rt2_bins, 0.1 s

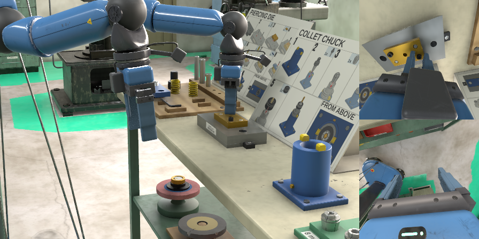R 574 -283 139, 13 -1 -99, 64 -76 9, 94. L 591 224 49, -1 0 -100, -23 97 0, 23. Base. Camera 1061 -1270 489, -37 88 -29, 92 38 0

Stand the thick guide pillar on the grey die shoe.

0 128 128 128 128 128 128 0 125 129 135 129 127 148 193 128 128 128
